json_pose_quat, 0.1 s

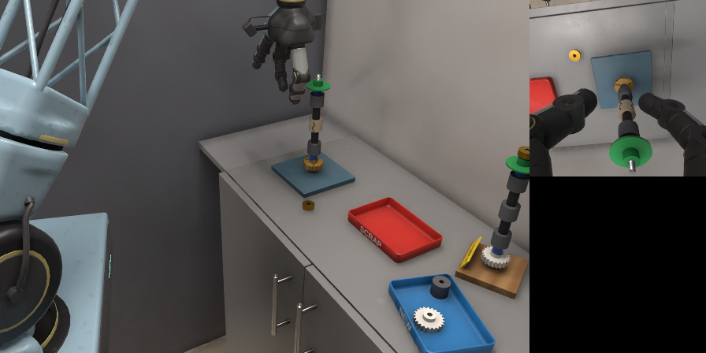R 545 571 1055, 1 1 -100, -15 99 0, 42, tips 0 -34 176, 30 124 157, 0 32 178, -30 124 157. Camera 276 -498 1514, 17 83 -53, 98 -20 1
{"arm": {"position": [0.545, 0.571, 1.055], "rotation": [0.003, -0.074, 0.997, 0.002], "gripper": 0.042, "thumb": [0.000, -0.034, 0.176], "index": [0.030, 0.124, 0.157], "middle": [0.000, 0.032, 0.178], "ring": [-0.030, 0.124, 0.157]}}

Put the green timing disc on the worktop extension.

{"arm": {"position": [0.548, 0.595, 1.092], "rotation": [0.003, -0.019, 1.000, 0.004], "gripper": 0.043, "index": [0.030, 0.125, 0.157], "middle": [0.000, 0.031, 0.178]}}
